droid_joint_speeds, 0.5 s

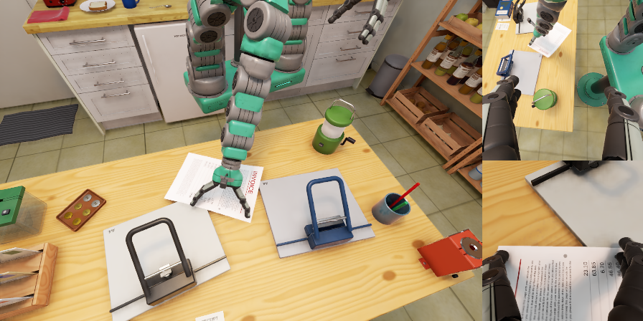R joints 11 10 -17 33 33 -4 107, 605 -415 816, 44 -48 -76, -64 -76 10, 126, tips 0 -89 136, 12 88 138, -12 88 137. L joints -20 -2 20 21 -6 30 7, 440 79 1211, -2 -58 -81, -98 17 -9, 126, tips 0 75 145, 12 -74 147, -12 -74 147. Camera 884 -510 1487, -51 30 -81, 47 88 3

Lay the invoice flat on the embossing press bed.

[0.15, 0.01, 0.18, -0.01, -0.39, -0.07, -0.27, 0.00, 0.000, 0.000, 0.000, 0.000, 0.000, 0.000, 0.000, 0.000, 0.000, 0.00, 0.00, 0.00, 0.00, 0.00, 0.00, 0.00, 0.00, 0.000, 0.000, 0.000, 0.000, 0.000, 0.000, 0.000, 0.000, 0.000]
